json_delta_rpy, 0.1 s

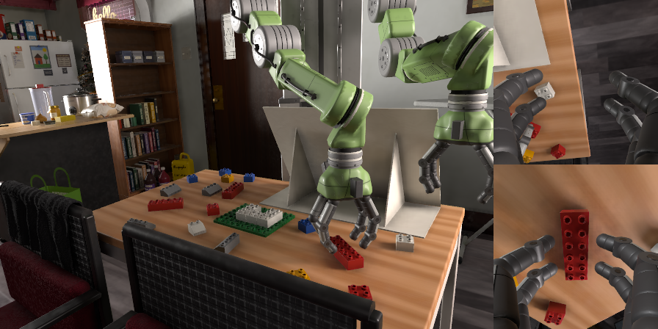R 474 46 36, 0 -1 -100, -41 91 0, 45, tips 19 -30 147, 18 31 147, -18 31 147, -18 -31 147. L 412 258 120, 0 0 -100, 56 83 0, 73, tips 18 44 147, 18 -45 147, -18 -44 146, -18 44 147. Base. Camera 1111 11 358, -94 -22 -25, -21 98 -6

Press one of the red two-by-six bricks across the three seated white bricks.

{"right": {"position": {"x": -0.1, "y": 0.0, "z": -4.2}, "grip": 0.18, "thumb": {"thumb_x": 0.0, "thumb_y": 3.9, "thumb_z": 0.0}, "index": {"index_x": 0.0, "index_y": -3.6, "index_z": 0.0}, "middle": {"middle_x": 0.0, "middle_y": -3.6, "middle_z": 0.0}, "ring": {"ring_x": 0.0, "ring_y": 3.6, "ring_z": 0.0}}}
